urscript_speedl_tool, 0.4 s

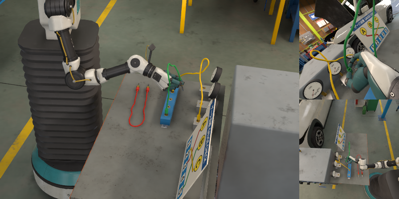R 179 1056 1537, 89 39 23, 27 -4 -96, 2, tips 16 34 106, 22 58 108, 7 45 62, -10 43 56, -22 42 51. Base. Camera 1214, 2 60 80, 100 -3 0

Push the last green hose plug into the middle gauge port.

speedl(in_tool([-0.032, 0.037, 0.212, 0.23, -0.42, -0.08]), a=5)
rq_move(255)
set_thumb([0.002, 0.004, -0.002])
set_index([0.002, -0.005, -0.005])
set_middle([0.000, 0.000, 0.000])
set_ring([0.000, 0.000, 0.000])
set_little([0.000, 0.000, 0.000])
set_base([0.000, 0.000, 0.000])
